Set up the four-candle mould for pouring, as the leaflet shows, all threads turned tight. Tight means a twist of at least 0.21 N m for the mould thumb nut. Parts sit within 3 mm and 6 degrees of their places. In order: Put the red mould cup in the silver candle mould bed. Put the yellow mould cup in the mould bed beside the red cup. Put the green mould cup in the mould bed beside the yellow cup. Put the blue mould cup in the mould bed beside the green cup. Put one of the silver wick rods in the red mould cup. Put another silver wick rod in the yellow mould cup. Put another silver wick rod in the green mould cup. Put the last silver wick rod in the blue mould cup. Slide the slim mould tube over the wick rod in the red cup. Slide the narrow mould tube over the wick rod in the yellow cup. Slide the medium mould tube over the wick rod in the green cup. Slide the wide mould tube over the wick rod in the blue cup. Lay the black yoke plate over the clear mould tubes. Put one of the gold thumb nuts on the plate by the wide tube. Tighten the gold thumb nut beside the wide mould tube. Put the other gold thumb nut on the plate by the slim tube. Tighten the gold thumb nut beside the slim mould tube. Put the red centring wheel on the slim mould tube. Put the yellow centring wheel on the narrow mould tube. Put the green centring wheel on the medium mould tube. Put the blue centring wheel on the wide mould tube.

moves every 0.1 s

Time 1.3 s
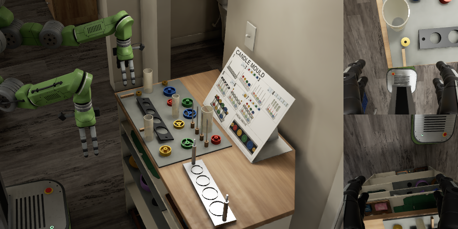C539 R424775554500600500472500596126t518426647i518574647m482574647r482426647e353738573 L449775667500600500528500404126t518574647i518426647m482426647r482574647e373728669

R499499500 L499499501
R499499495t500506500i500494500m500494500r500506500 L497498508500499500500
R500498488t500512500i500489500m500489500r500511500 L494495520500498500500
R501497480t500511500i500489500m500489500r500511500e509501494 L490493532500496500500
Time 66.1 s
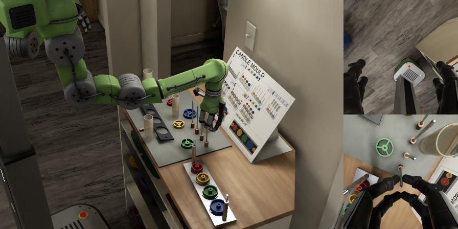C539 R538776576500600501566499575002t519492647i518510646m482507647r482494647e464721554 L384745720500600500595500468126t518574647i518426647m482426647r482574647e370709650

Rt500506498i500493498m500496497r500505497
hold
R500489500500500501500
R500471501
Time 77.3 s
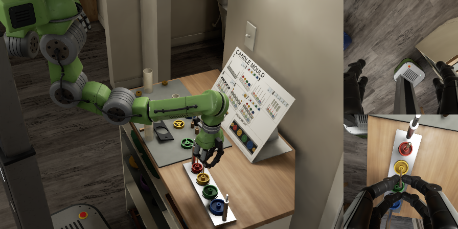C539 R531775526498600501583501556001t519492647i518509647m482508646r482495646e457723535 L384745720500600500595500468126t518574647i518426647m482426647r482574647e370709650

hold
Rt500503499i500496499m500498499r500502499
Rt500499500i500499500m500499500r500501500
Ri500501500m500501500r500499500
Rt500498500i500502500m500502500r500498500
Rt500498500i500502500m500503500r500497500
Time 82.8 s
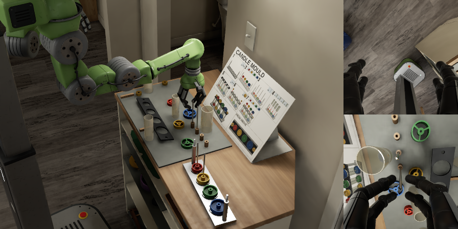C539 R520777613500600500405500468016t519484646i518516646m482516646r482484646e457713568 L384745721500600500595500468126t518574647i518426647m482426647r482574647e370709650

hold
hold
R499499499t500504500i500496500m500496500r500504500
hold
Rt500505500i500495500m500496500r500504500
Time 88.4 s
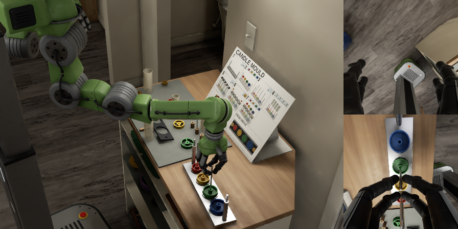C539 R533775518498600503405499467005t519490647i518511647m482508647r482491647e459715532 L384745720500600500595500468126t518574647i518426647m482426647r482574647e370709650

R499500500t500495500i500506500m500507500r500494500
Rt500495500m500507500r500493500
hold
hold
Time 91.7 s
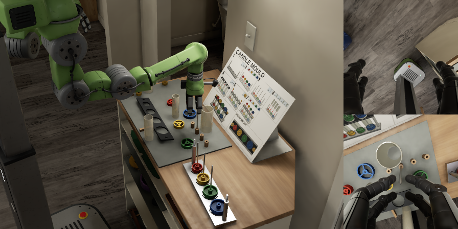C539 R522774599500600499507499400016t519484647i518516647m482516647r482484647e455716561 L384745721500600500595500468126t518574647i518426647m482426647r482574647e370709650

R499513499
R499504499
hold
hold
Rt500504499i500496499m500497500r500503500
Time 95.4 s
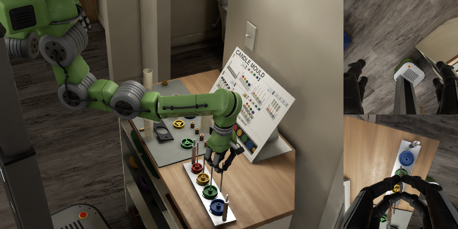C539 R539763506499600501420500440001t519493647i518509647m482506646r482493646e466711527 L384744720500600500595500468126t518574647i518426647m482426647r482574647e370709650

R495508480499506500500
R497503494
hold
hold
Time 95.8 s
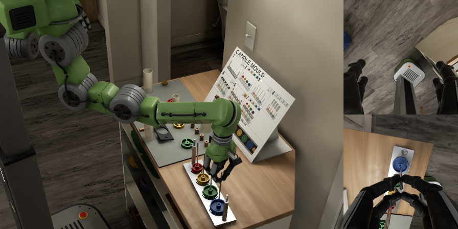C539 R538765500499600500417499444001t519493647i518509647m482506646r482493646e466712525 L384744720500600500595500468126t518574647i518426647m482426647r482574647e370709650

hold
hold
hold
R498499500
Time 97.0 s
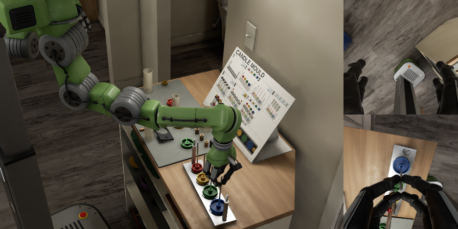C539 R539771501499600501417500444001t519493647i518509647m482506646r482493646e466715524 L384744720500600500595500468126t518574647i518426647m482426647r482574647e370709650

R498511500
R498507500
hold
hold
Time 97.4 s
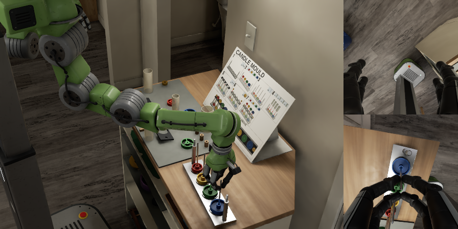C539 R538775501499600501417500444001t519493647i518509647m482506646r482493646e466716525 L384745720500600500595500468126t518574647i518426647m482426647r482574647e370709650

hold
Rt500502499i500497499m500498499r500502499
Rt500499500i500499500m500499500r500501500
Ri500501500m500501500r500499500
Rt500499500i500502500m500502500r500498500
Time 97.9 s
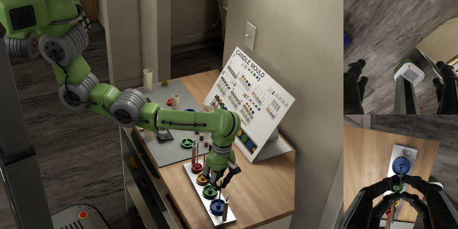C539 R538775501499600501417500444003t519491647i518510647m482507646r482493646e466716525 L384745720500600500595500468126t518574647i518426647m482426647r482574647e370709650

Rt500498500i500503500m500503500r500497500
Rt500497500i500503500m500503500r500497500
Rt500492499i500508499m500509500r500491500
Rt500489500i500509500m500511501r500489501
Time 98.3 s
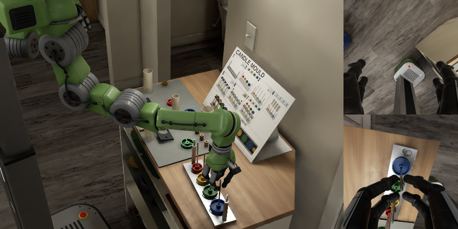C539 R538775501499600501417500444011t519487647i518514647m482512646r482488646e466716525 L384745720500600500595500468126t518574647i518426647m482426647r482574647e370709650

Ri500507500m500510501
Rr500494500
Rr500497500
hold
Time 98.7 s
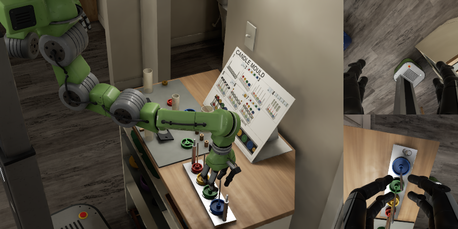C539 R538775501499600501417500444027t519479647i518521647m482521647r482479647e466716525 L384745720500600500595500468126t518574647i518426647m482426647r482574647e370709650

R499489499
R500472498500501501500
R499461502500502501500
R496461510500502501500e499479504 Le500501500
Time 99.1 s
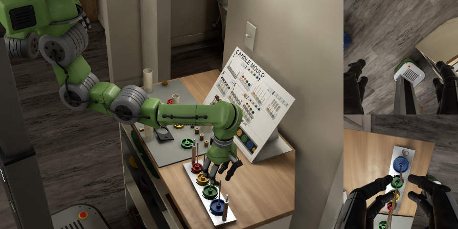C539 R539765501499600501416500446027t519478647i518521647m482521647r482479647e467712524 L384744720500600500595500468126t518574647i518426647m482426647r482574647e370709650

R491470524500502500500
R486481538500502500500
R482492551500503501500
R482496560500503501500
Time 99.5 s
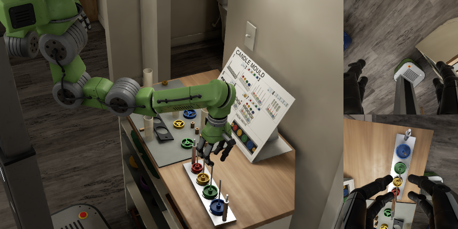C539 R534756515499600501414500449027t519478647i518521647m482521647r482479647e461710531 L384745720500600500595500468126t518574647i518426647m482426647r482574647e370709650

R482500565500503500500
R481503567500503500500
R480505568501504501500
R481506568501504501500
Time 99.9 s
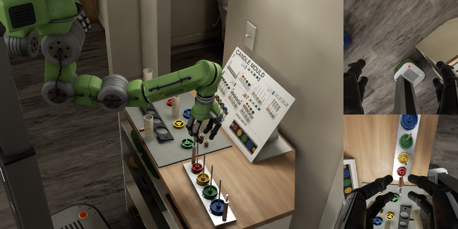C539 R527757543500600500412500453027t519478647i518521647m482521647r482479647e452714541 L384745721500600500595500468126t518574647i518426647m482426647r482574647e370709650

R482507567501503500500
R482509566501503500500
R482510564501504500500
R483509564501504500500
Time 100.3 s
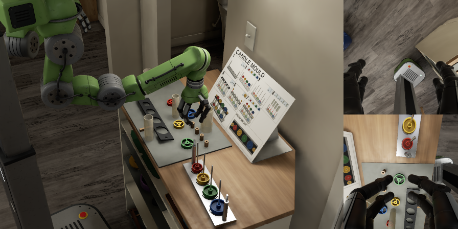C539 R519760571500600500410500457027t519478647i518521647m482521647r482479647e448718549 L384745720500600500595500468126t518574647i518426647m482426647r482574647e370709650

R483509562501504500500
R483510561501503500500
R482510560501503500500
R483510559501504500500
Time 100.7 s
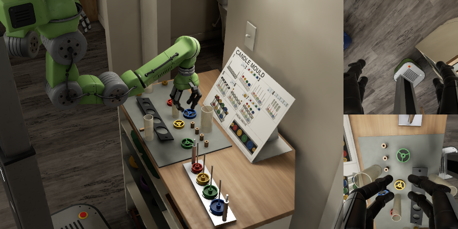C539 R513765597500600499408500462027t519478647i518521647m482521647r482479647e449722558 L384745721500600500595500468126t518574647i518426647m482426647r482574647e370709650

R484510558501504500500
R484511555501503500500
R485511550501503500500
R487511543501503500500
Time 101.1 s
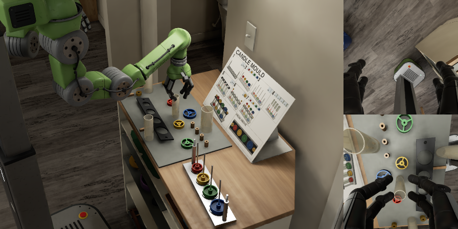C539 R506769620500600499406500467027t519478647i518521647m482521647r482479647e451723570 L384745721500600500595500468126t518574647i518426647m482426647r482574647e370709650

R491508530
R495504513
hold
hold
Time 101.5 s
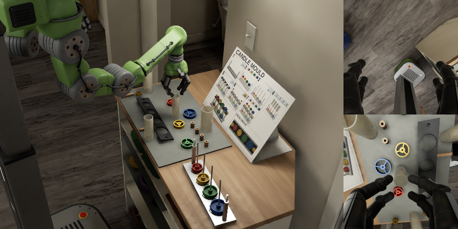C539 R504772628500600499405500468027t519478647i518521647m482521647r482479647e451723574 L384745721500600500595500468126t518574647i518426647m482426647r482574647e370709650

R500499498
hold
hold
R501500499
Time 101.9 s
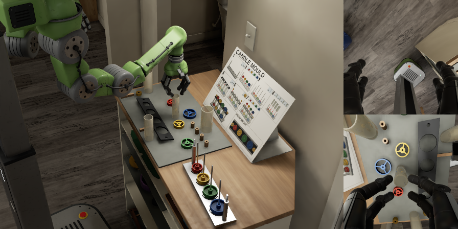C539 R504771628500600500405500468027t519478647i518521647m482521647r482479647e451723574 L384745721500600500595500468126t518574647i518426647m482426647r482574647e370709650

hold
R500500498
hold
hold
R499512497
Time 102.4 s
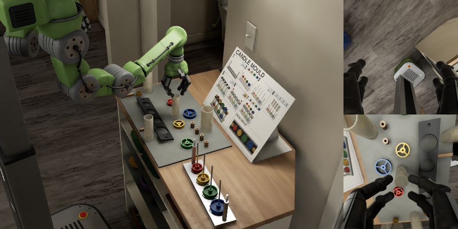C539 R504772628500600500405500468027t519478647i518521647m482521647r482479647e451724574 L384745721500600500595500468126t518574647i518426647m482426647r482574647e370709650

R499524495
R499527495
R500523497501500499500
R500520498
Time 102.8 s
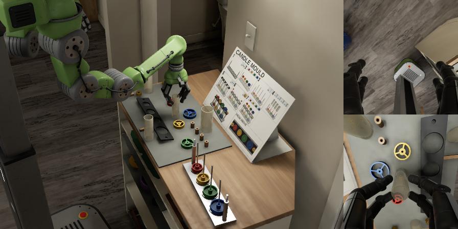C539 R504782627500600500405500468027t519478647i518521647m482521647r482479647e450728572 L384745721500600500595500468126t518574647i518426647m482426647r482574647e370709650

R500518498
R500510498
R499503498
hold
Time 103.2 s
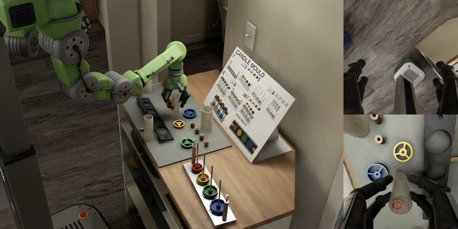C539 R504787627500600500405501468027t519478647i518521647m482521647r482479647e450730572 L384745721500600500595500468126t518574647i518426647m482426647r482574647e370709650

hold
hold
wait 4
Rt500506500i500494500m500494500r500505500
hold
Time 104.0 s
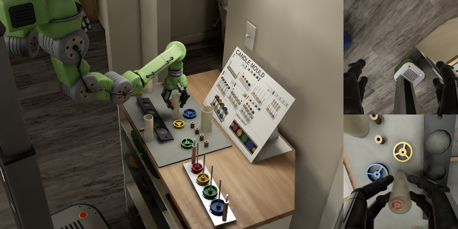C539 R504787627501600500405501468021t519482647i518519647m482519647r482481647e450730572 L384745721500600500595500468126t518574647i518426647m482426647r482574647e370709650

Rt500506500i500494500m500494500r500505500
Rt500506500i500494500m500494500r500505500
Rt500506500i500494500m500494500r500505500
Rt500506500i500494500m500494500r500505500
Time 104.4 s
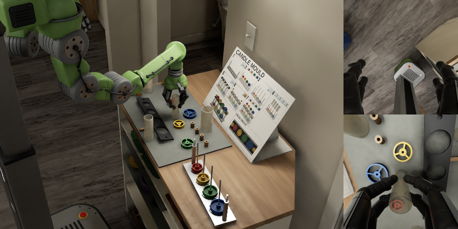C539 R504787627501600500405501468008t519488647i518512647m482513648r482486647e450730572 L384745721500600500595500468126t518574647i518426647m482426647r482574647e370709650

Rt500502499i500498499m500497499r500502499
Rt500505497i500493496m500492496r500506497
Rt500508496i500488494m500488494r500511495
Rt500510496i500486494m500486494r500513495
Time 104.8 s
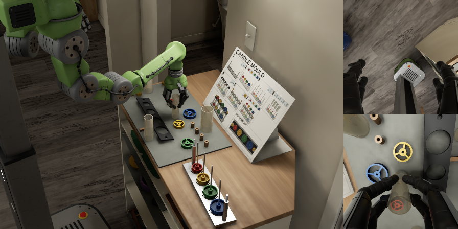C539 R504787627501600500405501468005t519490646i518510646m482511646r482487646e450730572 L384745721500600500595500468126t518574647i518426647m482426647r482574647e370709650

R500493497i500488495r500513495
R500481496m500488495
R502470486501500500500t499508496
R507465471
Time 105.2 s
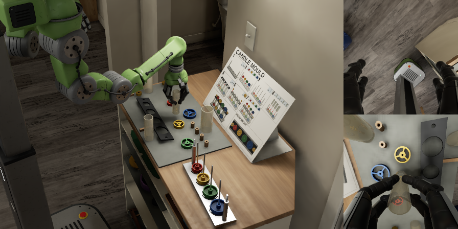C539 R505778623501600501405501468003t519491646i518510646m482510646r482488646e449728570 L384745721500600499595500468126t518574647i518426647m482426647r482574647e370709650

R511465456
R514466447
R516469442499500500500
R517473440
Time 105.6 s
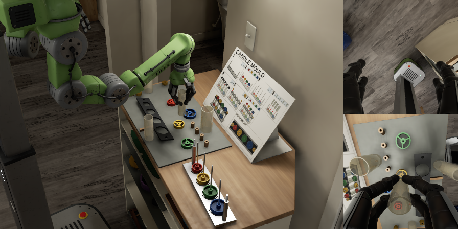C539 R511765601502600502405502468003t519491646i518510646m482510646r482488646e448725561 L384745720500600500595500468126t518574647i518426647m482426647r482574647e370709650

R517475439498500500500
R517478437498500499500
R518479434498500498500
R518480431
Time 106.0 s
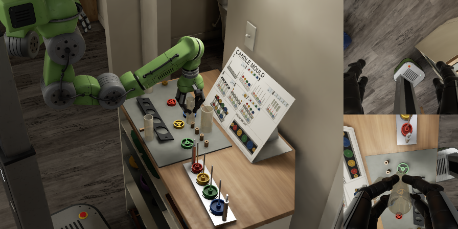C539 R519755575504600501405504468003t519491646i518510646m482510646r482488646e448719552 L384745721500600499595500468126t518574647i518426647m482426647r482574647e370709650

R517479431499500498500
R515480433499500498500
R510482441498500499500
R505485451
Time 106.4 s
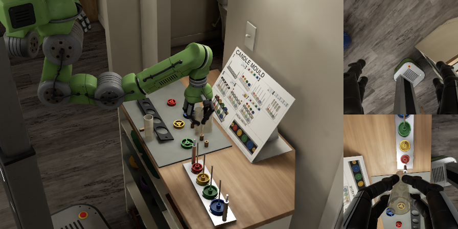C539 R524748549505600500405505468003t519491646i518510646m482510646r482488646e449713544 L384745720500600500595500468126t518574647i518426647m482426647r482574647e370709650

R501496465499500501500
R499512480500500503500
R499531492500500503500
R501549500499500503500
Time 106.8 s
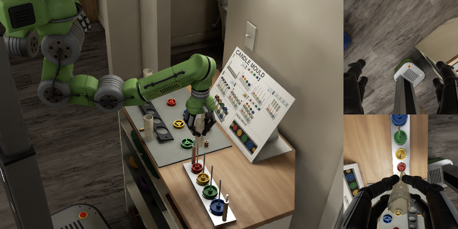C539 R524756542502600500405502468003t519491646i518510646m482510646r482488646e450714541 L384745720500600500595500468126t518574647i518426647m482426647r482574647e370709650

R501559503
R500560503500500501500
R498545501
R497521500
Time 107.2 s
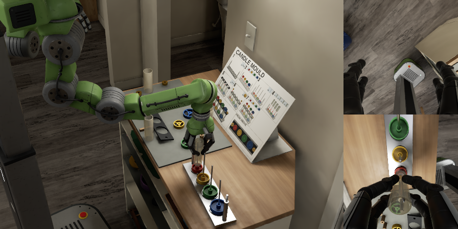C539 R525777543499600500405499468003t519491646i518510646m482510646r482488646e449726541 L384745720500600500595500468126t518574647i518426647m482426647r482574647e370709650

R498504500
hold
hold
hold
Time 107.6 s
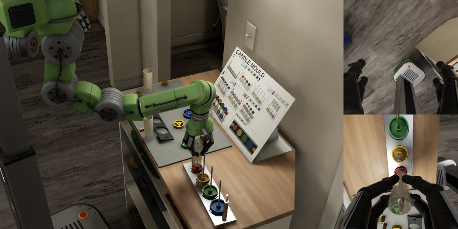C539 R524777543500600500405500468003t519491646i518510646m482510646r482488646e448727541 L384745720500600500595500468126t518574647i518426647m482426647r482574647e370709650

hold
hold
R500499500i501489496m501488495r501513495
hold
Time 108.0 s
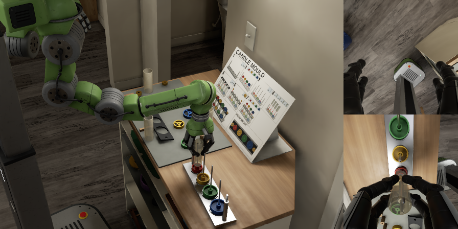C539 R524777544500600500405500468003t519491646i518510646m482510646r482488646e448727541 L384745720500600500595500468126t518574647i518426647m482426647r482574647e370709650

hold
Ri501489495m501488495r501512495
R499501499i501488495m501488495r501512495
R498508499i501488495m501488495r501512495
R498514499501500499500i501489495m501488495r501512495
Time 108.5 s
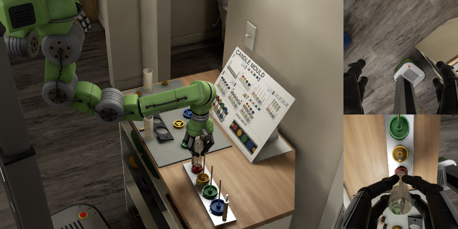C539 R524779543500600500405500468003t519491646i518510646m482510646r482488646e448728541 L384745720500600500595500468126t518574647i518426647m482426647r482574647e370709650

R498516499i501489495m501488495r501512495
R498514499i501489495m501488495r501512495
R499508499t498508497i501489496m501488495r501512495
Ri501489496m501488495r501512495
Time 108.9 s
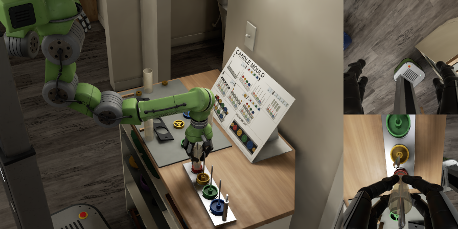C539 R524784543501600501405501468003t519491646i518510646m482510646r482488646e447730541 L384745720500600500595500468126t518574647i518426647m482426647r482574647e370709650

Ri501489496m501488495r501512495
Ri501489495m501488495r501512495
Ri501489495m501488495r501512495
Rt499506497i501492496m501491496r501509496
Rt500502499i500497499m500497499r500503499
Rt500499500i500501500m500501500r500499500
Rt500499500i500501500m500501500r500499500
Rt500498500i500502500m500501500r500499500
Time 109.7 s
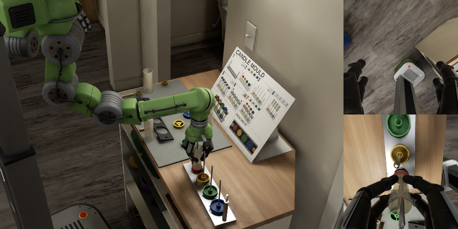C539 R524784543501600501405501468007t519488646i518512646m482512646r482486646e447730541 L384745720500600500595500468126t518574647i518426647m482426647r482574647e370709650

Rt500498500i500502500m500502500r500498500
Rt499494500i500507500m500506500r500494500
Rt499487500i500514500m500513500r500487500
Rt499486500m500513500r500486500
Rt500493500i500507500m500507500r500493500
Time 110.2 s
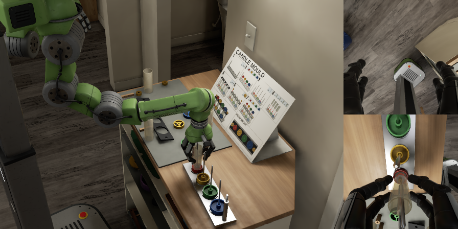C539 R524785543500600501405501468031t518476646i518523646m482523646r482475646e447731541 L384745720500600500595500468126t518574647i518426647m482426647r482574647e370709650

Rr500499500
hold
R499496499t500501500
R499476499501501500500
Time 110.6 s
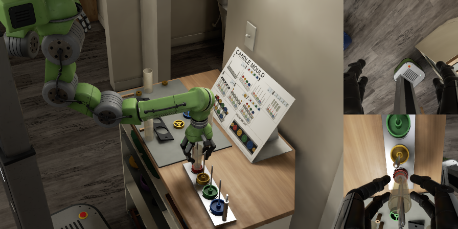C539 R524783543500600501405501468035t518474647i518525646m482525646r482474646e447730541 L384745720500600500595500468126t518574647i518426647m482426647r482574647e370709650

R499456500
R499451504501502501500
R496460511
R491479525500502501500
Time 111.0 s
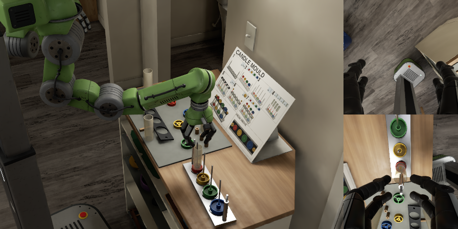C539 R523765547500600502405501470034t518475647i518525646m482525646r482474646e449723542 L384745720500600500595500468126t518574647i518426647m482426647r482574647e370709650

R487495540
R484500551499499500500
R484496556
R481496555500499500500
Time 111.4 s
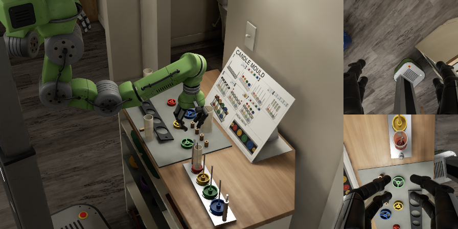C539 R517765568501600500405501470034t518475647i518525646m482525646r482474646e445724547 L384745721500600500595500468126t518574647i518426647m482426647r482574647e370709650

R478497550500499500500
R471500542
R463501533501499500500
R456504524501499501500
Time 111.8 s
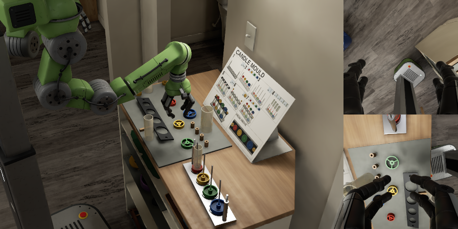C539 R504765585501600500405501469034t518475647i518525646m482525646r482474646e439725551 L384745721500600500595500468126t518574647i518426647m482426647r482574647e370709650

R451505517501499501500
R450508511
R452511507
R459513503
